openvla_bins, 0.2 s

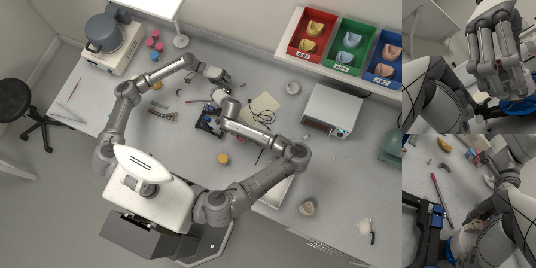R 99 -160 1661, 22 10 97, -62 -75 22, 52, tips 13 16 134, 26 81 135, 7 89 136, -11 85 131. L 132 -236 1685, 63 50 59, -67 -4 74, 0, tips 22 -48 87, 18 -53 135, 6 -47 80, -11 -43 71. Base. Camera 1599, -12 -30 -95

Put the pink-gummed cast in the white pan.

127 127 124 128 128 128 92 128 128 128 128 128 128 128 128 128 128 128 128 128 128 128 128 128 128 0 128 128 128 128 129 128 128 128 128 128 128 128 128 128 128
